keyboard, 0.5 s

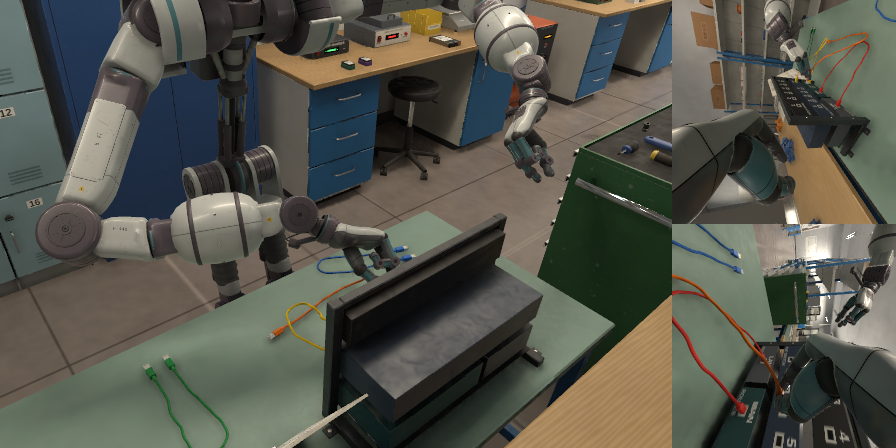R 147 775 905, 53 61 -59, 79 -10 60, 1, tips 21 43 153, 25 71 155, 9 56 79. L 498 587 1095, 45 65 -61, 77 5 63, 12, tips 21 -35 153, 23 -81 155, 9 -54 93. Base. Camera 1710, 2 57 82, 100 -4 0

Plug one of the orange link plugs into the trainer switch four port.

R> d18 f4 s19 q1 x1 thumb -1 -4 2 index -1 5 2 L> x1
